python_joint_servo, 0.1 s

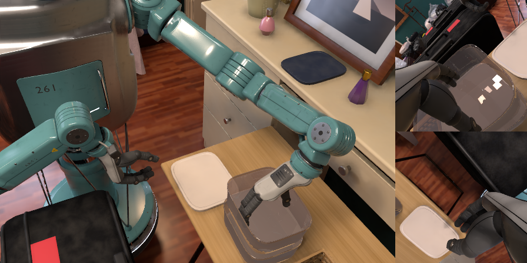R joints 61 9 -63 112 57 -90 173, 395 124 850, -3 91 -41, 2 -41 -91, 26, tips 15 26 125, 21 67 126, 4 67 126. L joints 74 31 -30 47 77 -101 -88, 601 320 825, 0 5 -100, 4 100 5, 94, tips 12 0 126, 22 -112 121, 4 -107 127. Torso joints 205. Camera 941 -29 1493, -65 33 -69, 44 90 1
right.servo_j([1.060, 0.149, -1.105, 1.951, 0.997, -1.566, 3.011])
right.gripper.move(0.026)
right.move_thumb(0.015, 0.026, 0.125)
right.move_index(0.021, 0.067, 0.126)
right.move_middle(0.004, 0.067, 0.126)
left.servo_j([1.289, 0.545, -0.528, 0.828, 1.339, -1.769, -1.528])
left.gripper.move(0.094)
left.move_thumb(0.012, 0.000, 0.126)
left.move_index(0.022, -0.112, 0.121)
left.move_middle(0.004, -0.107, 0.127)
torso.move(0.205)

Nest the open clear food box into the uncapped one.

right.gripper.move(0.027)
right.move_index(0.021, 0.068, 0.126)
right.move_middle(0.004, 0.068, 0.125)
left.servo_j([1.272, 0.553, -0.524, 0.859, 1.340, -1.764, -1.528])
left.gripper.move(0.096)
left.move_thumb(0.013, 0.031, 0.113)
left.move_index(0.024, -0.125, 0.114)
left.move_middle(0.003, -0.122, 0.122)
